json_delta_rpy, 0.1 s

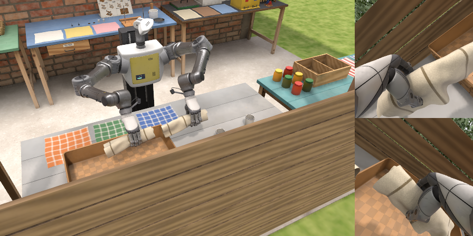R 794 -294 199, 0 0 -100, 100 1 0, 51, tips 13 15 134, 24 85 136, 6 81 141, -12 85 131. L 781 40 198, 0 1 -100, -100 0 0, 54, tips 11 -5 134, 25 -76 136, 7 -76 136, -11 -77 132. Base. Camera 1849 -538 1188, -71 33 -62, 42 91 0

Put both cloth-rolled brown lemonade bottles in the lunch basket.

{"right": {"position": {"x": -0.3, "y": 0.5, "z": 0.4}, "grip": 0.35}, "left": {"position": {"x": -0.3, "y": 0.5, "z": 0.2}, "grip": 0.38}, "base": {"forward": 0.4, "left": -0.3, "turn_left": 0.0}}
